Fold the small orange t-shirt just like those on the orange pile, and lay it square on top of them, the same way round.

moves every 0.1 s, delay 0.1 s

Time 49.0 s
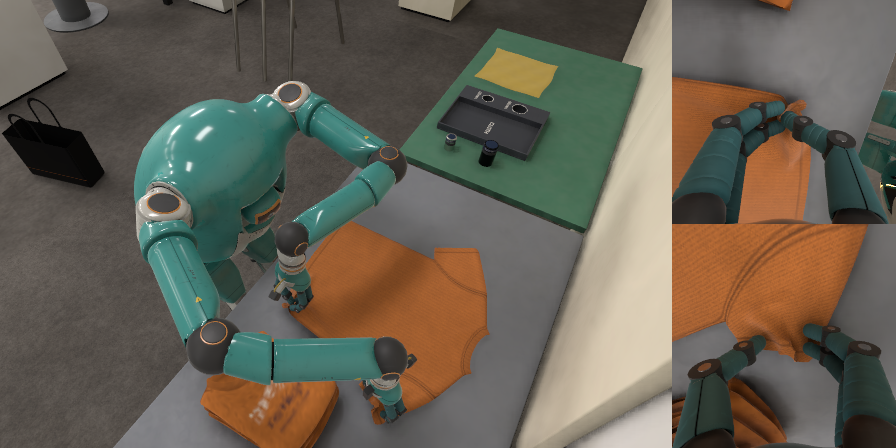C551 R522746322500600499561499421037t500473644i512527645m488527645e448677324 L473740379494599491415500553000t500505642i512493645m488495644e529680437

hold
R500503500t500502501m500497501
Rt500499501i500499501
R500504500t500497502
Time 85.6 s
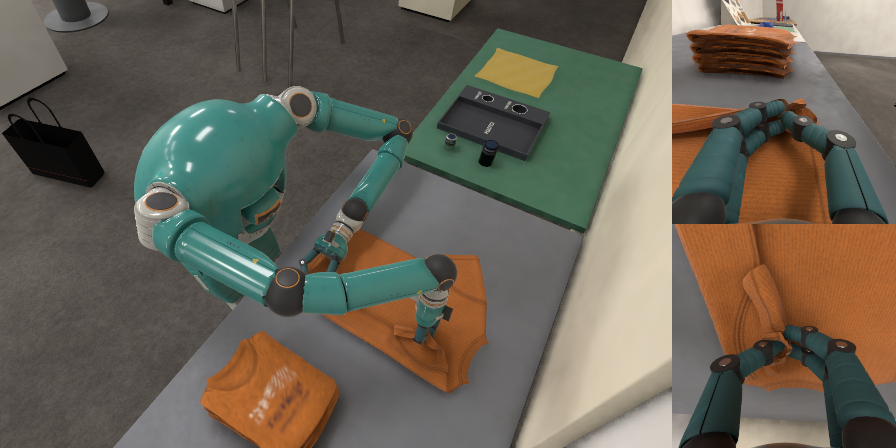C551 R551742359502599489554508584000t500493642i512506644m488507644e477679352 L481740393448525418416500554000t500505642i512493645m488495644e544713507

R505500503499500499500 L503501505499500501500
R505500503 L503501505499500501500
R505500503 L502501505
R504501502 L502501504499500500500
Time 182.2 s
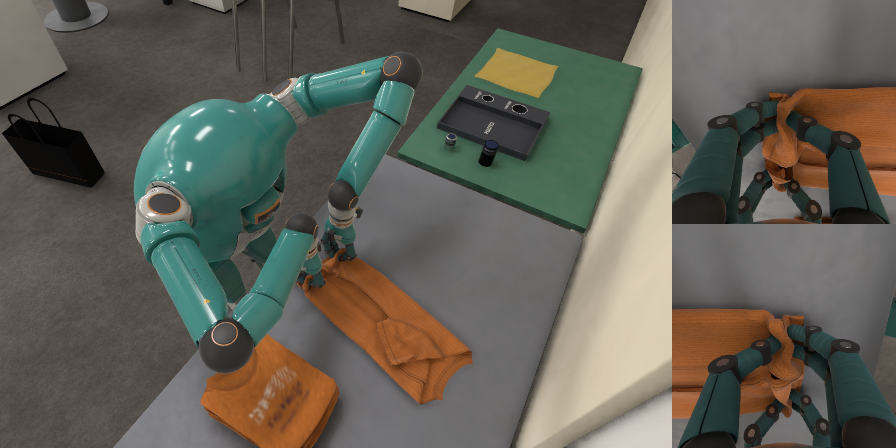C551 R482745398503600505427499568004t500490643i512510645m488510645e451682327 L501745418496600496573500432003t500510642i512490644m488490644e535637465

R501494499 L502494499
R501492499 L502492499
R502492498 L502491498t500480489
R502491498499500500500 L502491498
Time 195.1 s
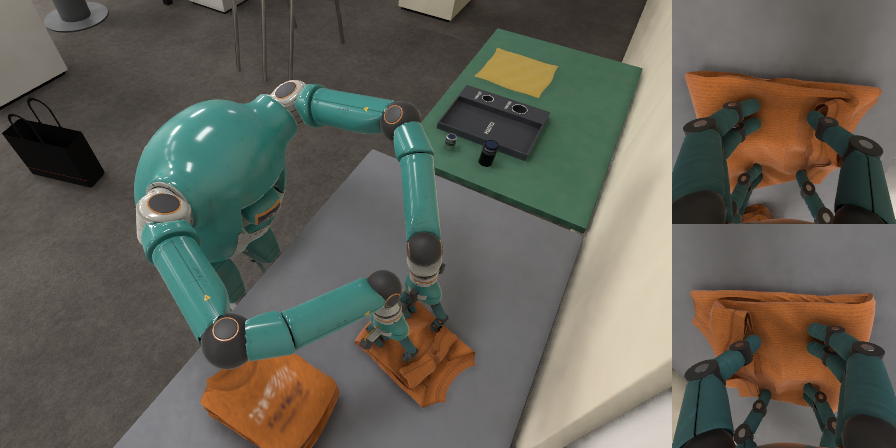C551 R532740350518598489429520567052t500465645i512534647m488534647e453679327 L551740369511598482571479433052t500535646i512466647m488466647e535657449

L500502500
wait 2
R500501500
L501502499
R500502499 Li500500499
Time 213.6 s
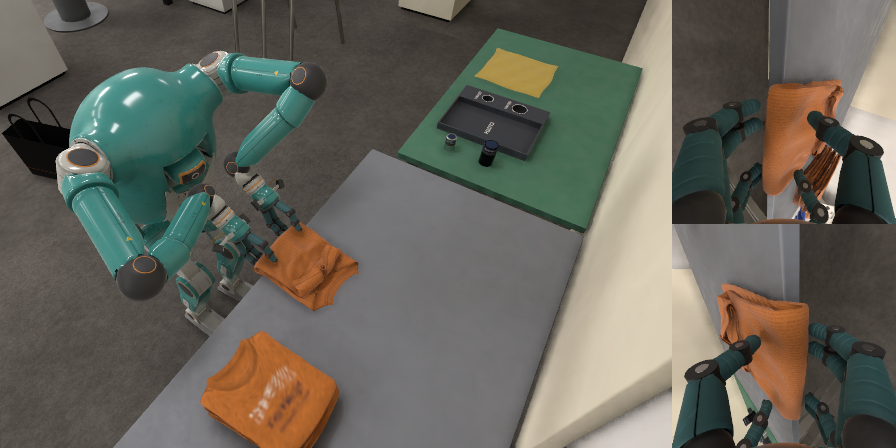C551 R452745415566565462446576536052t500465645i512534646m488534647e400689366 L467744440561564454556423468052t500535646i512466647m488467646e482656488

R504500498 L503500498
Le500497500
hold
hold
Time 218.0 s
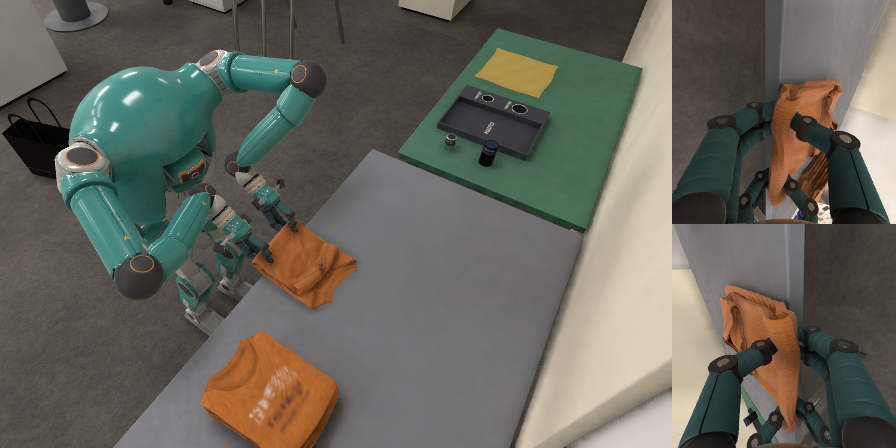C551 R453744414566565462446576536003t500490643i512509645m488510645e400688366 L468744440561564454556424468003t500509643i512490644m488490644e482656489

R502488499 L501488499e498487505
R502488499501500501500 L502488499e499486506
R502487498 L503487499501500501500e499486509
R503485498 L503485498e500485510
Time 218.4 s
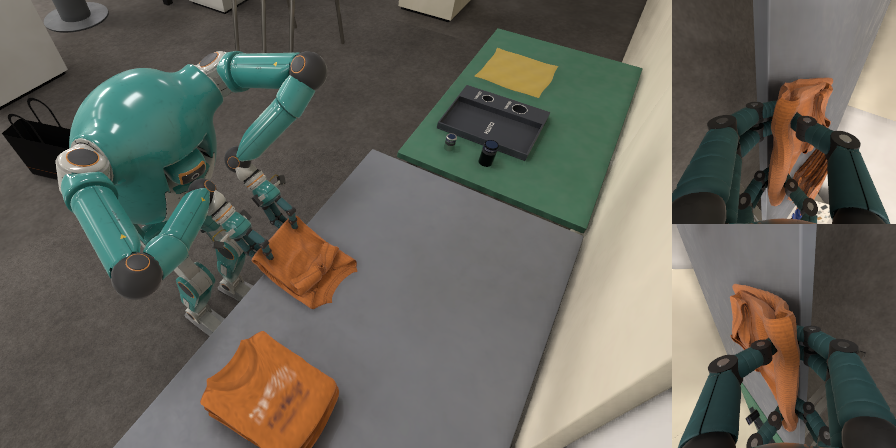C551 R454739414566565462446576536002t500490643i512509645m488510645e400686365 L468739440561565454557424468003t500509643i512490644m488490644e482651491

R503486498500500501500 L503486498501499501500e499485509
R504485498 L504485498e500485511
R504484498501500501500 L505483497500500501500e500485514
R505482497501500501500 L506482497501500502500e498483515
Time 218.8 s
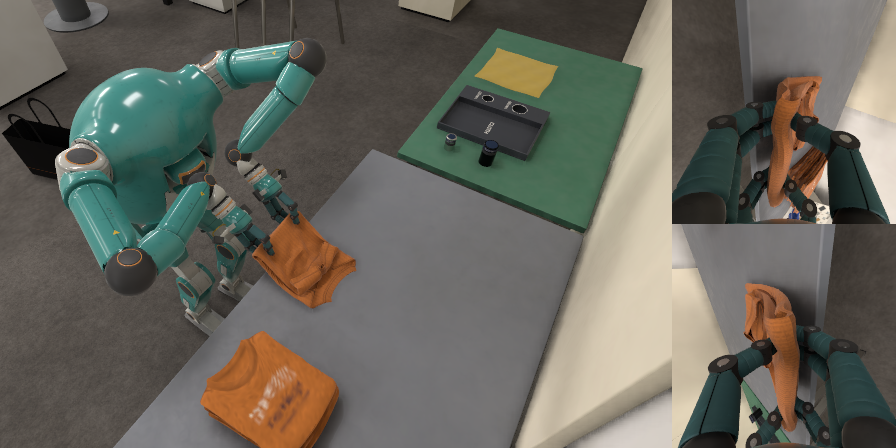C551 R455733413565566463445575537002t500490643i512509645m488510645e399681364 L470732439560566455558425467003t500509643i512490644m488490644e481645496

R506482497501500502500 L506482497501500502500
R506481497 L506481496
R506480496501500501500 L507481496501500501500
R506480496501500501500 L507480497501500502500
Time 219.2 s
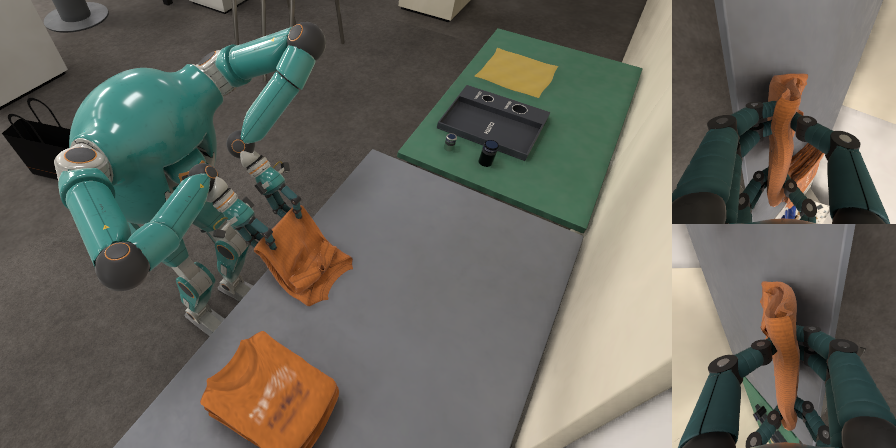C551 R457726412564568464443573538002t500490643i512509645m488510645e397675363 L472725437558568456559427466003t500509643i512490644m488490644e481638502

R506480497501500502500 L505479498501500502500e496484516
R505478498501500502500 L504479498e494483514
R504478498 L504478498501500501500e494485514
R503478499501500501500 L503478499
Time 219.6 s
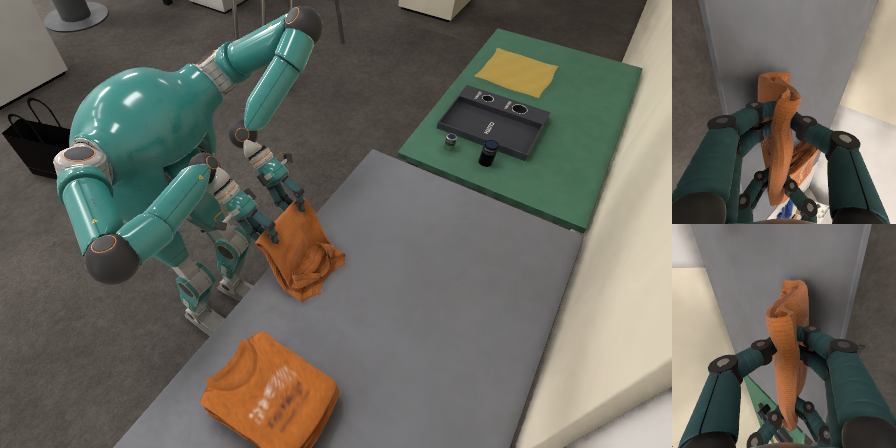C551 R460716411562570465441571539002t500491643i512510645m488510645e395668363 L475716436557570457561429465003t500509643i512490644m488489644e479632509

R503477499501500501500 L503477499501500501500e499493516
R502477499 L503478499501500502500e503499517
R502477500501500501500 L503477500e502498516
R502477500 L502477500501500501500m500516493e502498514
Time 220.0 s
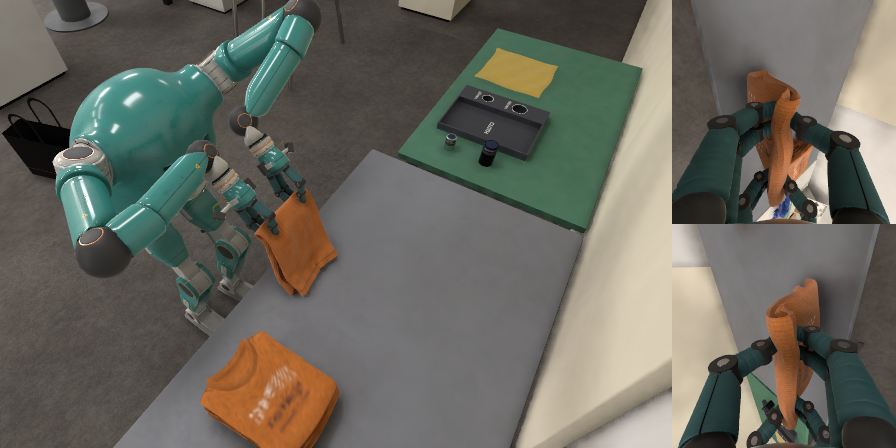C551 R461706410561572466440570540002t500491643i512510645m488510645e394663363 L476706436555572458563431464003t500509643i512490644m488489644e479629516

R502477500500500501500 L502477500e503501513
R502477500500500502500 L502477500501500501500e501500512
R502477500 L502477500e501499511
R501478500501500501500 L501477500500500501500e502501509
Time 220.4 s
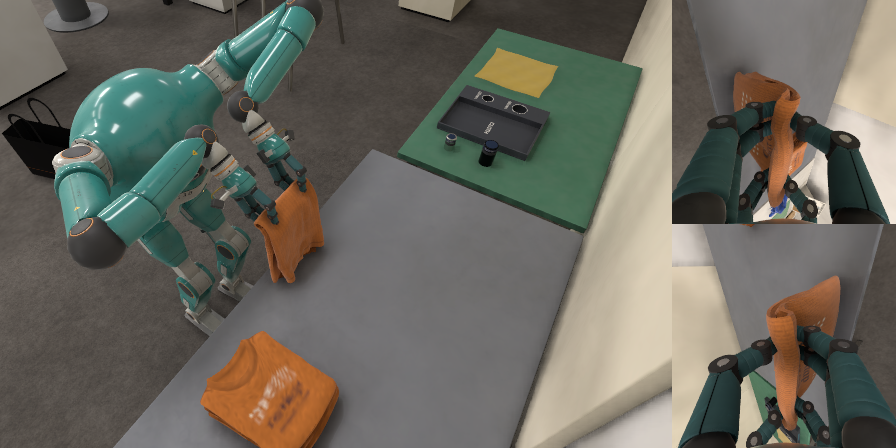C551 R461697410559573466438568540002t500491643i512510645m488510645e393657364 L476696436554573459564432463003t500509643i512490644m488490644e479629521

R501478500i500483492 L501479501501500501500e502501508
R501479501501500501500 L501480501e502502507
R501479501 L500480501e503503506
R500480501 L500480501500500501500
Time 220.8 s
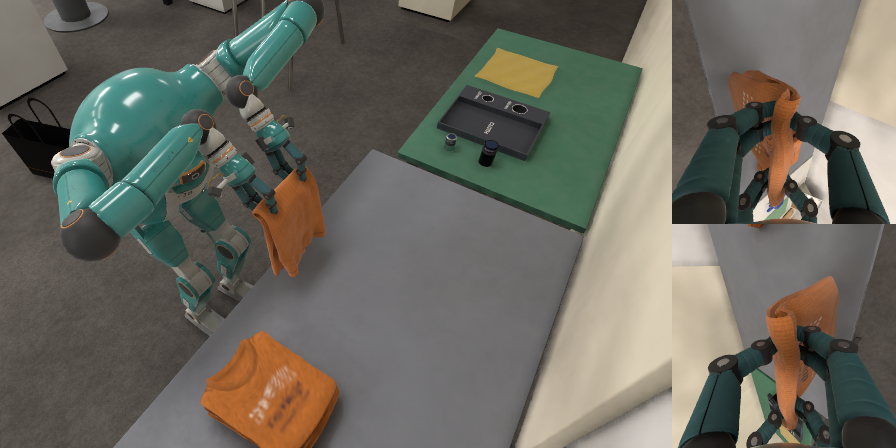C551 R462687411558575467438566541002t500491643i512510645m488510645e392652365 L477687436553574459564433462003t500509643i512490644m488490644e480629525

R499480501 L500480501
R499482502500500501500 L499482501501500501500
R499483502 L499483501e499499502
R499484502501500501500 L499483502e502503501
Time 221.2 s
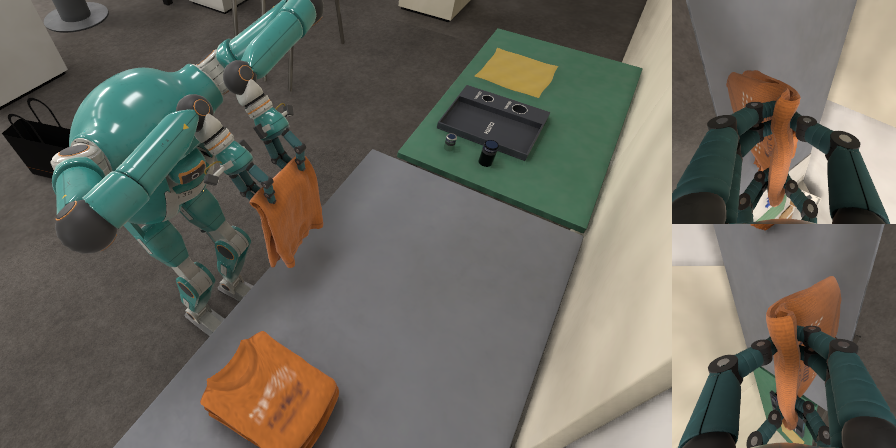C551 R461680411557575467437566541002t500491643i512510645m488510645e391648366 L476679437552575459565434462003t500509643i512490644m488490644e479628527

R499484501 L499484502
R498485501 L498486502500500501500
R498486502 L498487501
R499487502500500501500 L499487502
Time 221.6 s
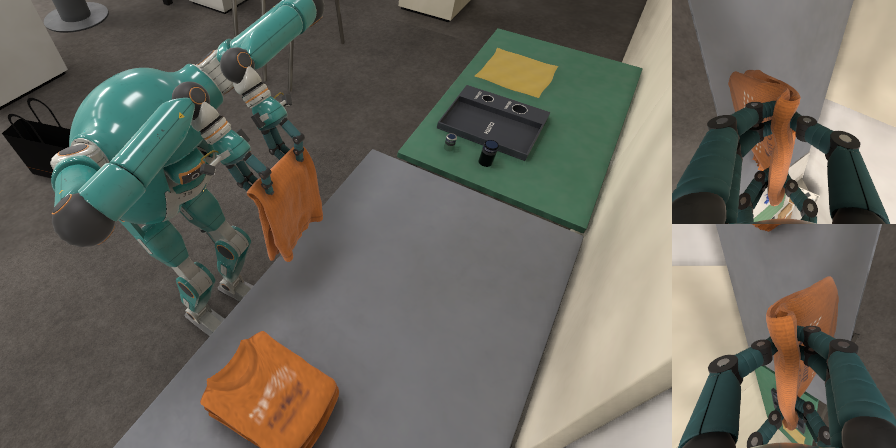C551 R461673412557576468437565542002t500491643i512510645m488510645e391645367 L476673438551576460566435462003t500509643i512490644m488490644e480628528

R499489502 L499488502501500500500
R499491501 L499490501
R499494501 L499494500
hold
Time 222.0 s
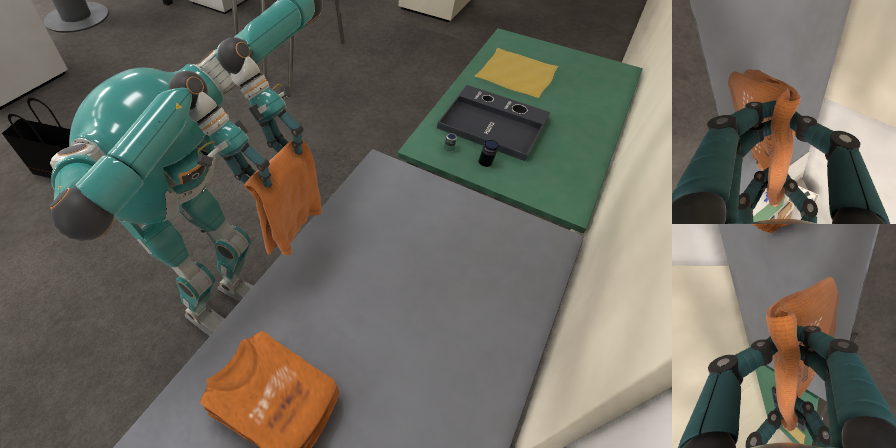C551 R460669413556577468436564542002t500491643i512510645m488510645e391642369 L475668438551576460566436461003t500509643i512490644m488489644e479627529

hold
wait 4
B500499500
B500497500
B500493500
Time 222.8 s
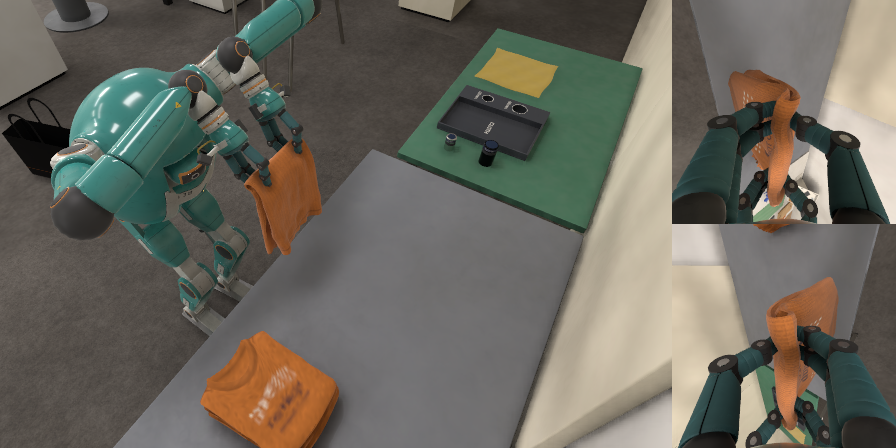C551 R460668413556576468436564542002t500491643i512510645m488510645e391642369 L475667438551576460566436461003t500509643i512490644m488490644e478627529

B500488500
B500484500
B500481500
B500478501
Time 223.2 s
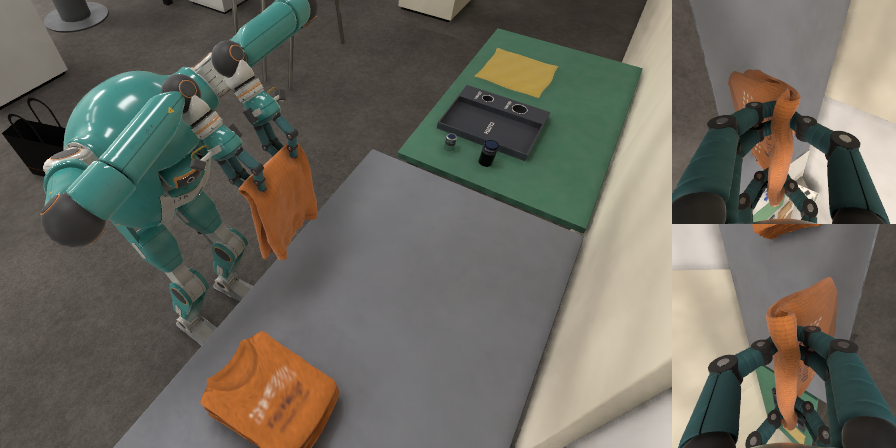C551 R457668408556576468436564542002t500491643i512510645m488510645e389642365 L472667434551576460566436461003t500509643i512490644m488490644e476627525

B500475501
B500471500
B500469500
B500467500
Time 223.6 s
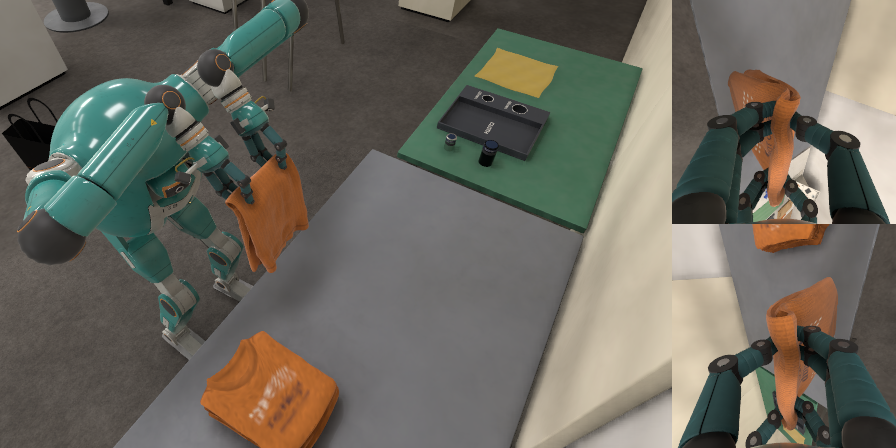C551 R451668399556576468436564542002t500491643i512510645m488510645e383642356 L466667424551576460566436461003t500509643i512490644m488490644e470627516

B500465501
B500463501
B500462501
B500461500
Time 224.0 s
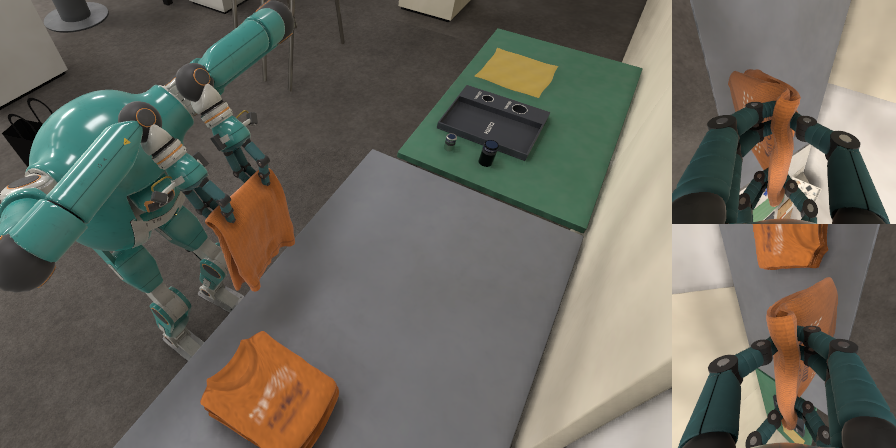C551 R443668386556576468436564542002t500491643i512510645m488510645e375642344 L458667412551576460566436462003t500509643i512490644m488490644e462627504

B500461500
B500461500
B500462501
B500463501
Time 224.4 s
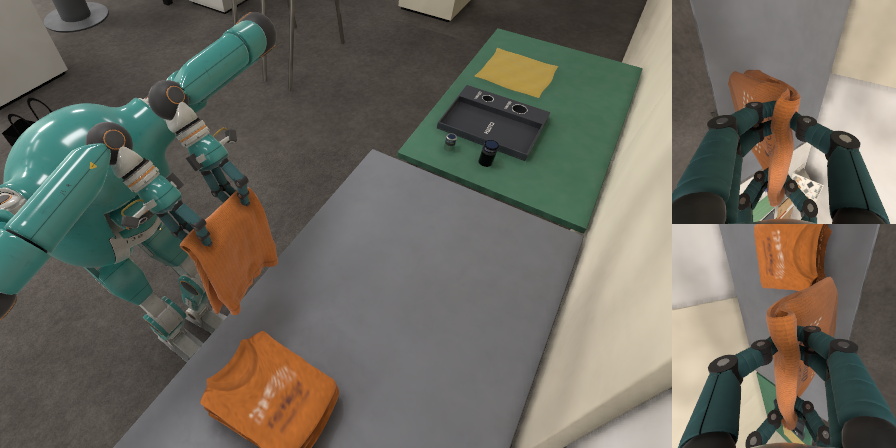C551 R434668372556576468436564542002t500491643i512510645m488510645e366642329 L449667397551576461566436462003t500509643i512490644m488490644e453627489

B500464501
B500465500
B500467500
B500469500
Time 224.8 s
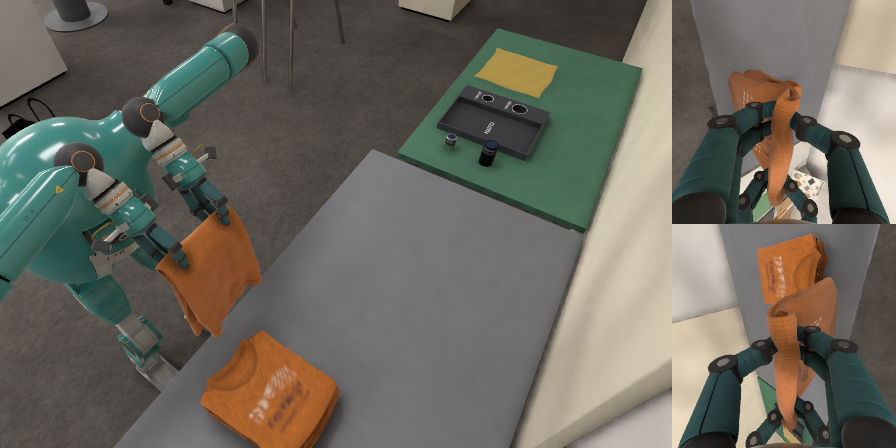C551 R426668359556576468436564542002t500491643i512510645m488510645e358642316 L441667385551576461566436462003t500509643i512490644m488490644e445627476

B501472501
B501475501
B500479500
B500482500
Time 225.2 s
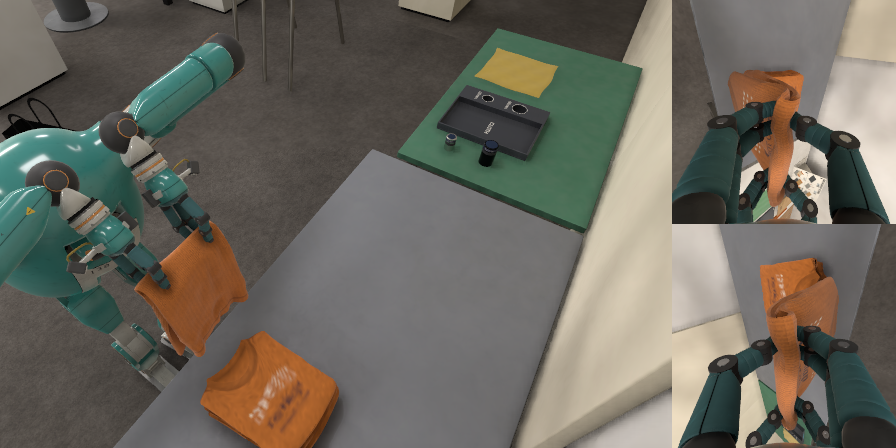C551 R420668349556576469436564542002t500491643i512510645m488510645e352642306 L435667375551576461566436462003t500509643i512490644m488490644e438627466

B500486500
B500489500
R501500500 B500493500
hold
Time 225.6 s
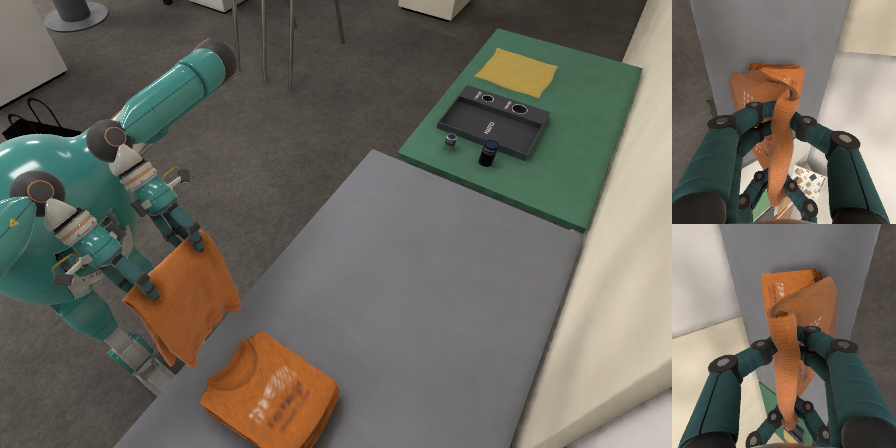C551 R417668344556576469436564542002t500491643i512510645m488510645e348642300 L432667370551576461566436462003t500509643i512490644m488490644e435627461

hold
hold
hold
hold
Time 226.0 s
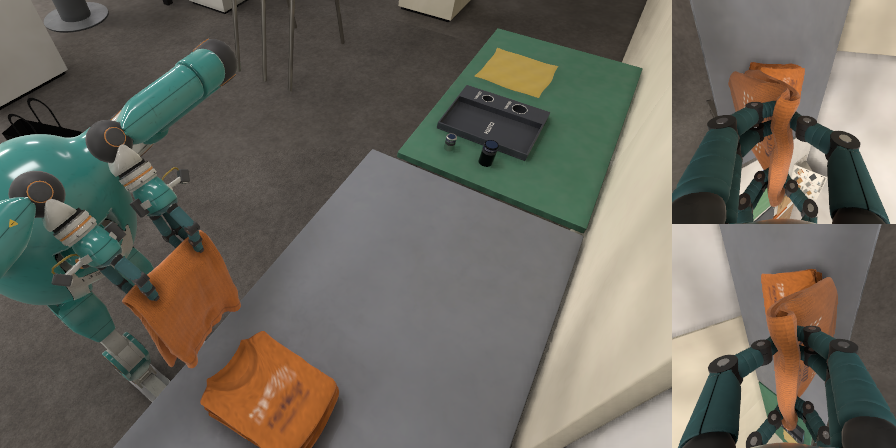C551 R417668344556576468436564541002t500491643i512510645m488510645e348642300 L432667370551576461566436462003t500509643i512490644m488489644e434627460

hold
hold
hold
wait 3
R500504500 L500504500
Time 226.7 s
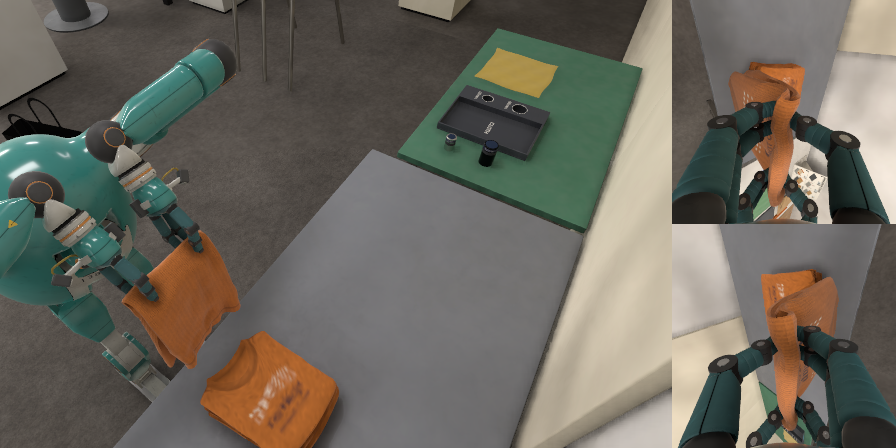C551 R417668344556576469436564541002t500491643i512510645m488510645e348642300 L432667370551576461566436462003t500509643i512490644m488490644e434627460

R499508500501500501500 L499508499501500501500
R499512499501500502500 L498512499501500502500
R498513499501500502500 L498513499501500502500
R498515499501500502500 L499515499501501502500
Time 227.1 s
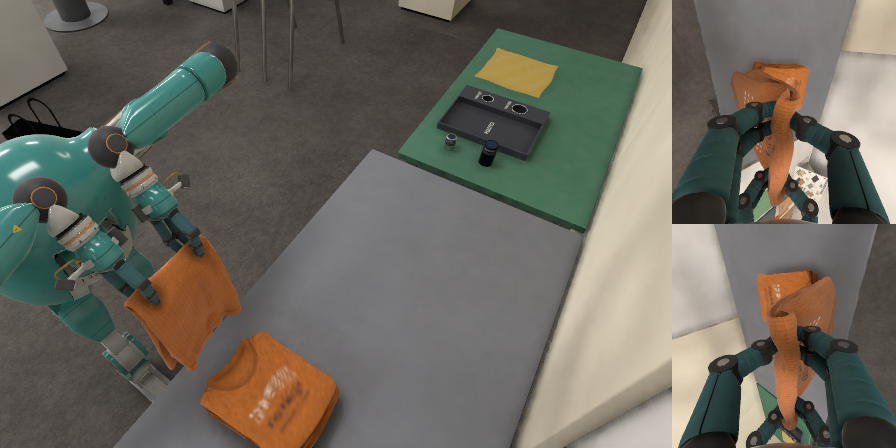C551 R417672344555578469434563542002t500491643i512510645m488510645e348644299 L431671369550578462568437461003t500509643i512489644m488489644e435628459

R498516499501500502500 L499516499501501502500
R499516499502500502500 L498517499501500502500
R498516499502500502500 L498517499501500502500
R498515499501501502500 L498516499501501502500
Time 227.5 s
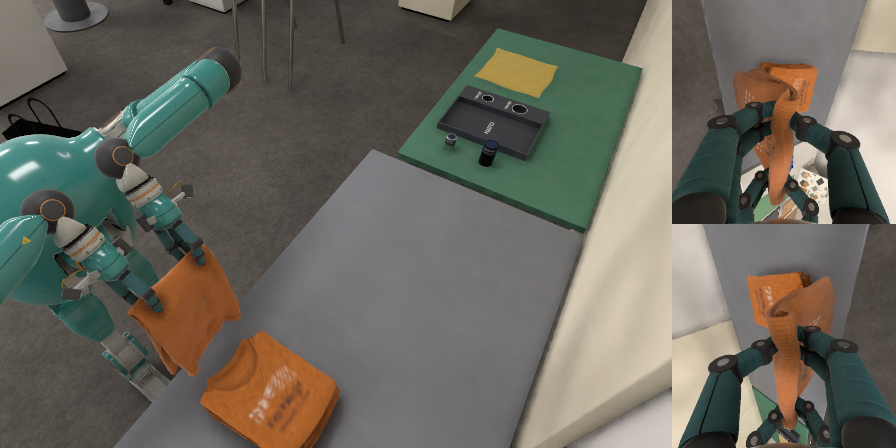C551 R416679343553580471433560543002t500491643i512510645m488510645e348647297 L431678369547580462569440460003t500509642i512489644m488489644e437630458

R498514499501501502500 L498514499501501502500
R499512500 L499512499501500502500
R499510499501500501500 L499510499501500501500
hold
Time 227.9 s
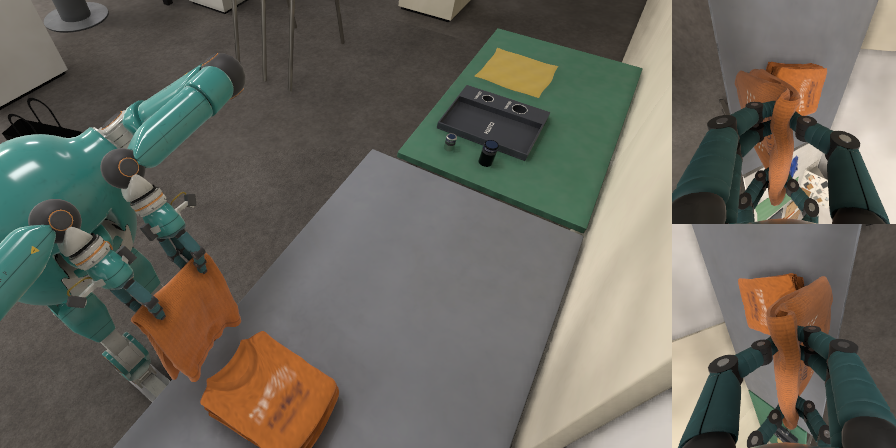C551 R415684343551581472432558545002t500491643i512510645m488511645e349650296 L430684368545581463570442459003t500509642i512489645m488489644e438632456

hold
R500500500
hold
hold
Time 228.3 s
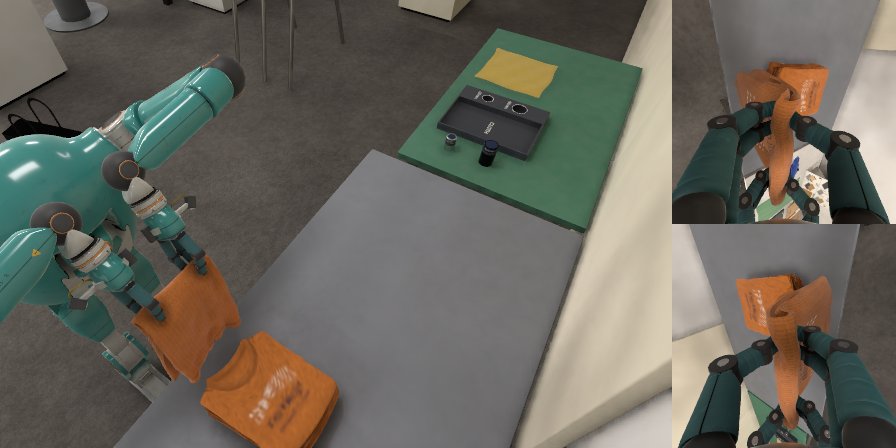C551 R415685343550582472432557545002t500491643i512510645m488511645e349651296 L430685368545581463570442458003t500509642i512489645m488489644e439633456

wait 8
R501502499 L501503499e499498500
R502504498 L502505498501500501500
R503506497501499501500 L503506497
R504507497 L504507497501500501500
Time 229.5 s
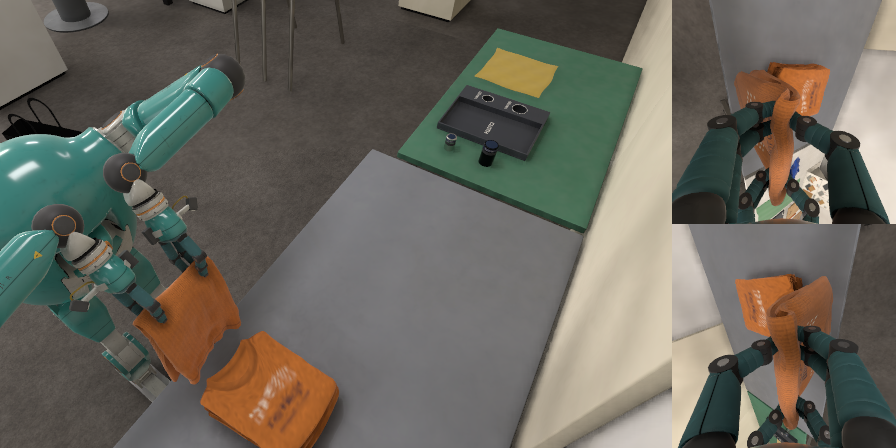C551 R416686342550582472432557545002t500491643i512510645m488511645e349651296 L430686368545582464571443458003t500509642i512489645m488489644e438633455

R503507497500500501500 L503506497
R502505497500500501500 L503505498
R501503498 L502503499
hold
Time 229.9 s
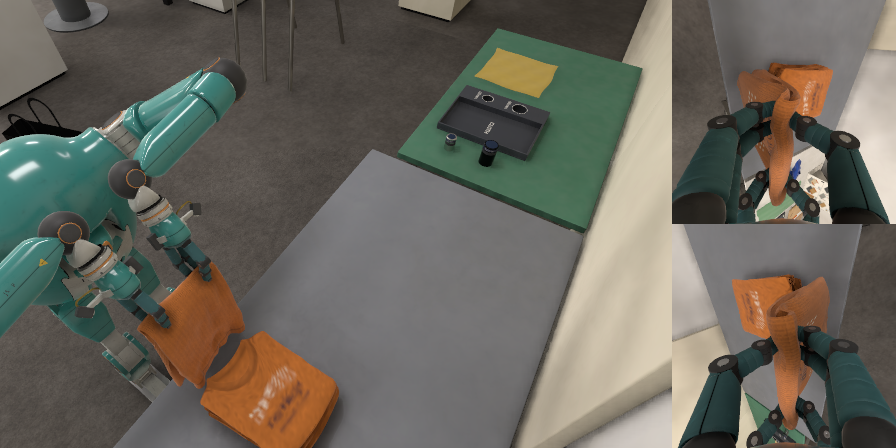C551 R417689341549583473430556545002t500491643i512510645m488511645e349653295 L432689367544583465571444457003t500509642i512489645m488489644e439634454

hold
hold
hold
hold
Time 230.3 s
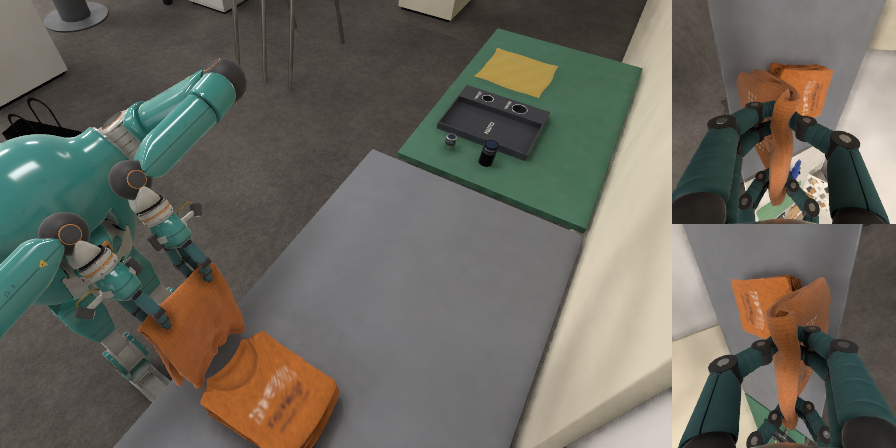C551 R417689341549583473430556545002t500491643i512510645m488511645e349653295 L432689367544583465571444457003t500509642i512489645m488489644e439634454

hold
hold
hold
B504500500
B516500500
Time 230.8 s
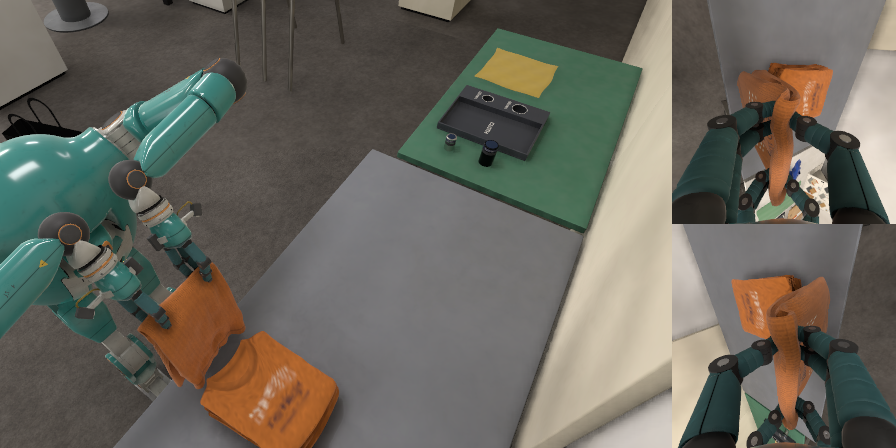C551 R417689341549583473430556545002t500491643i512510645m488511645e348653295 L432689367544583465571444457003t500509642i512489645m488489644e439634454

B532500500
B546500500
L504503497501500501500 B552500500
B550500500
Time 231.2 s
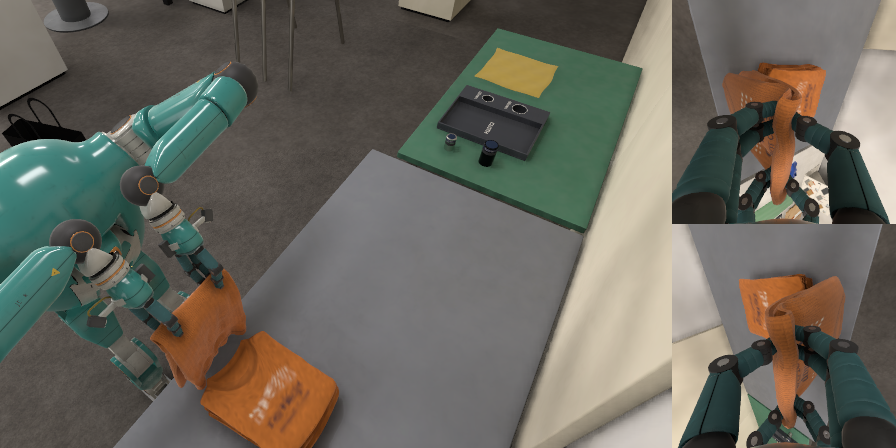C551 R426689335549583473430556545002t500491643i512510645m488511645e358653288 L441688361544582464571444458003t500509642i512489645m488489644e449634448

B540500500
R498498502 B524500500
hold
hold
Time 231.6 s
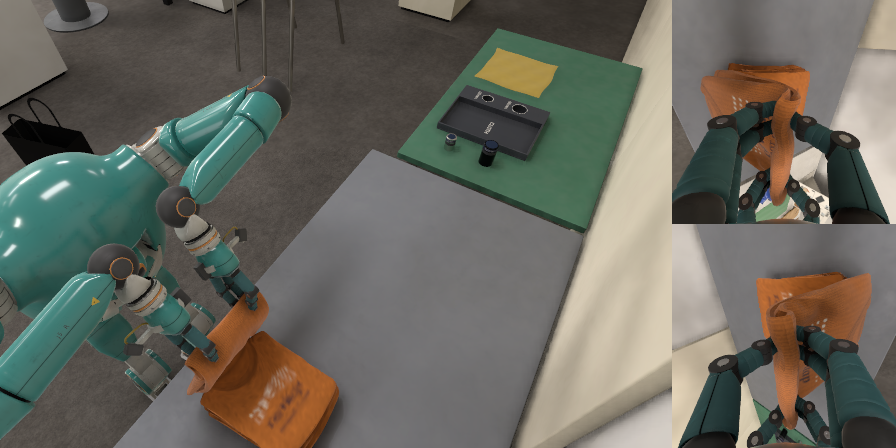C551 R442690325549583473430556545002t500491643i512510645m488511645e373653279 L457689351543583465571445457003t500509642i512489645m488489644e464634438

hold
hold
hold
hold
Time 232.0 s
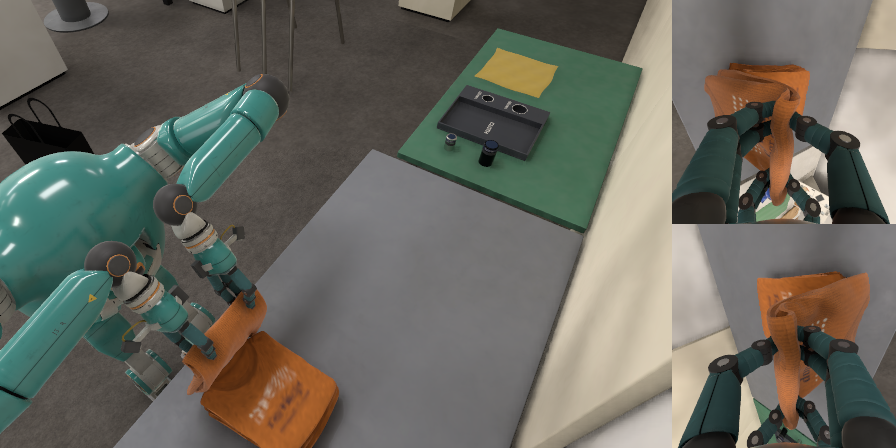C551 R441689326549583473430556545002t500491643i512510645m488511645e373653280 L456689352544583465571444457003t500509642i512489645m488489644e464634439

hold
hold
hold
hold
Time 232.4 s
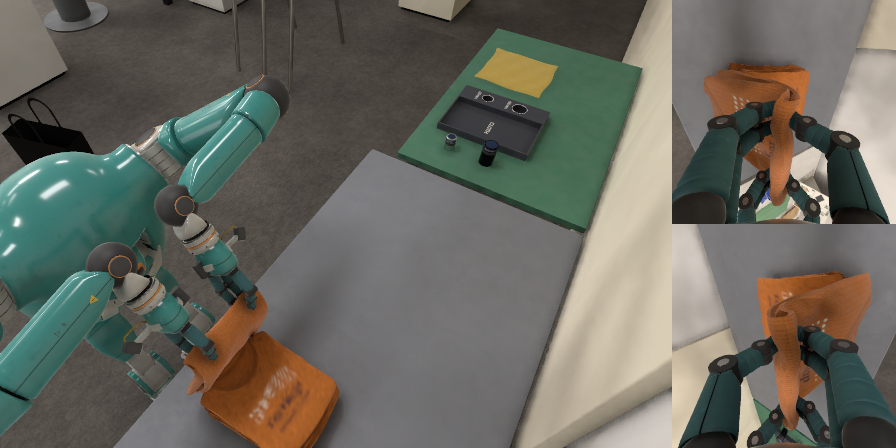C551 R442689326549583473430556545002t500491643i512510645m488511645e373653279 L456689351544583465571444457003t500509642i512489645m488489644e464634439

hold
hold
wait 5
R502502498501500501500 L502502498501500501500
R505504496501501502500 L505504496501501502500
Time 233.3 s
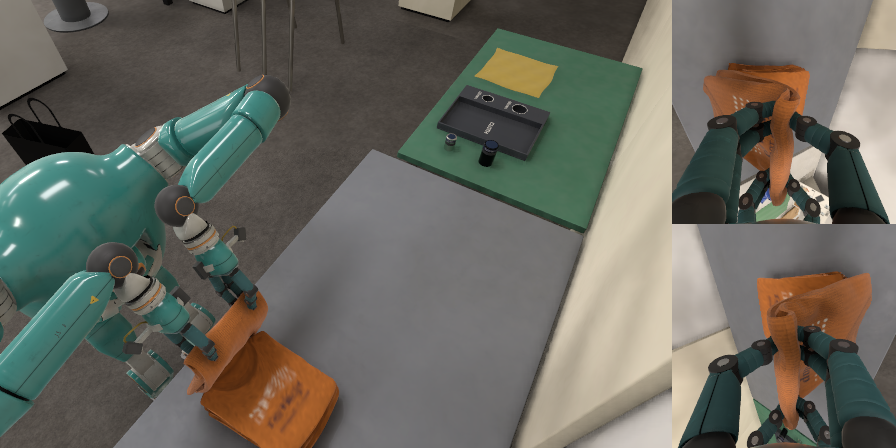C551 R442689326549583473430556545002t500491643i512510645m488511645e373653279 L456689351544583465571444457003t500509642i512489645m488489644e464634439

R506506494501501502500 L507506494501501502500
R507506494502501502500 L508507494501501503500
R507507493502501503500 L508507493502501503500
R508508493502501503500 L508507492502501503500
